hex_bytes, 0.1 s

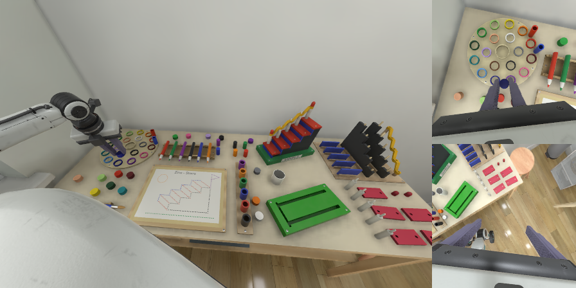R 492 167 -56, 12 99 12, 72 0 -69, 128. L -412 440 424, -8 96 28, 95 -1 31, 26. Base. Head 29 43. Camera 1275, 0 68 73, 100 0 0

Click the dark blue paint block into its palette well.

800800800800800800000803780868800800800FFF800800800800800
